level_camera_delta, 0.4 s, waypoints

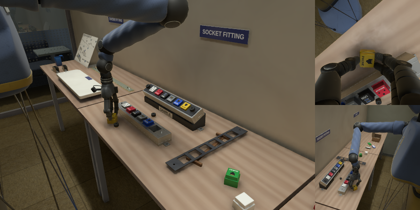R -267 566 1097, 0 100 0, 9 0 100, 36, tips 0 -31 177, 15 28 178, -15 28 178. Base. Camera 1396, -2 43 90, 100 4 0

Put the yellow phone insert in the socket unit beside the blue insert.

R500497500500500500483t500515496i500488497m500489497 B500500500
